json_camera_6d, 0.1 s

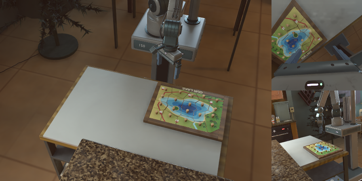R 148 -99 1368, 0 70 72, -58 -58 56, 109. Base. Camera 1864, 0 -69 -72
{"arm": {"position": [0.148, -0.099, 1.368], "rotation": [-0.811, 0.421, -0.407, -0.585, -0.583, 0.564], "gripper": 0.109}, "base": [0.000, 0.000, 0.000]}

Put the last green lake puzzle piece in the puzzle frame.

{"done": true}
